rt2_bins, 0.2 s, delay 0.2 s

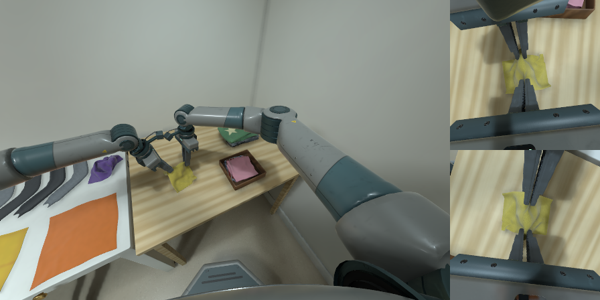R 619 130 72, -10 17 -98, 84 54 1, 8. L 572 201 90, 18 -27 -95, -84 -55 -1, 3. Base. Camera 136 -7 658, 68 -8 -73, -11 -99 0

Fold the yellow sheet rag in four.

0 127 120 143 128 128 128 244 128 121 140 130 130 128 248 128 128 128
